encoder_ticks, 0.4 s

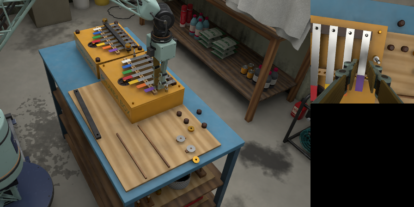R joints 19 37 87 0 57 -18, 826 -267 160, 0 0 -100, 0 -100 0, 27. Torso joints 17. Base. Camera 206 -1215 1072, 39 62 -68, 86 -51 3
2259,2464,3038,2048,2691,1839,27,17,0,0,2048

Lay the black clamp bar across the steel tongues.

2258,2394,3123,2048,2674,1672,27,17,0,0,2048
